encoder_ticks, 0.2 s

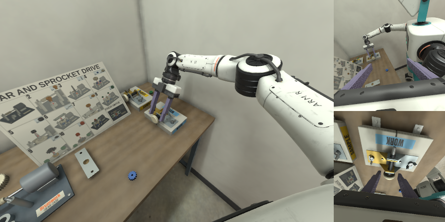R joints 92 18 -109 44 -46 83 80, 565 -102 937, -24 42 -87, -87 -50 0, 62. L joints 99 119 -63 124 -17 87 -53, 223 280 1244, 22 -86 -45, -97 -24 -2, 128. Torso joints 388. Base. Head -17 43. Camera 149 -25 1362, 69 -22 -69, -30 -95 0
3095,2248,809,2548,1524,2990,2956,62,3177,3404,1335,3455,1854,3038,1445,128,388,0,0,2048,1851,2542

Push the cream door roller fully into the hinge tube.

3140,2309,813,2669,1501,2951,2950,62,3177,3405,1336,3456,1854,3038,1446,128,388,0,0,2048,1852,2542
